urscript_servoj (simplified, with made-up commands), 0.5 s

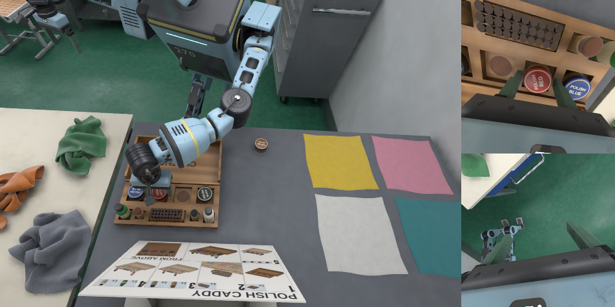R joints -56 83 111 124 104 -110 30, 323 -468 204, 0 0 -100, 0 -100 0, 110. L joints 114 12 -83 48 81 -89 57, 669 134 35, 0 0 -100, 37 -93 0, 62. Torso joints 358. Base. Camera 879 449 770, -52 -18 -84, -38 92 4
right: servoj([-0.9756, 1.4528, 1.9326, 2.1698, 1.8134, -1.9218, 0.5234])
right: rq_move(0)
left: servoj([1.9813, 0.2036, -1.4559, 0.8343, 1.4215, -1.5553, 1.0010])
left: rq_move(111)
set_torso([0.358])
set_base([0.000, 0.000, 0.0000])

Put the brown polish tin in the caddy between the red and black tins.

right: servoj([-0.9790, 1.4525, 1.9289, 2.1730, 1.8108, -1.9173, 0.5252])
left: servoj([2.0388, 0.3535, -1.4389, 1.0977, 1.4670, -1.6424, 1.1126])
set_torso([0.360])
